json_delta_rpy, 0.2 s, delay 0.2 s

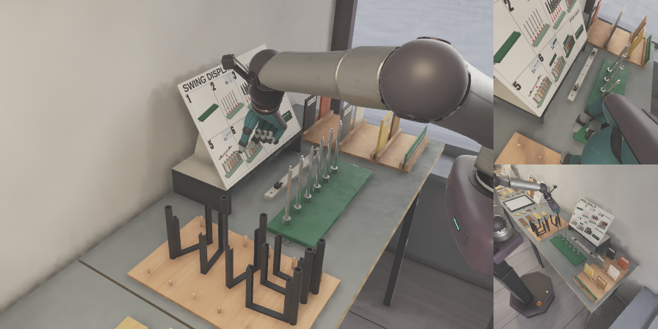R 573 -115 259, 38 13 -92, -33 -91 -26, 17, tips 15 24 124, 16 69 126, 6 43 74, -10 40 66, -22 39 60. Base. Camera 393 773 773, 17 -83 -53, -98 -21 1

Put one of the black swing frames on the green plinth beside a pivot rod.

{"arm": {"position": {"x": 16.8, "y": 10.2, "z": 0.8}, "rotation": {"roll": 1.1, "pitch": 1.2, "yaw": 16.7}, "grip": 0.17}}
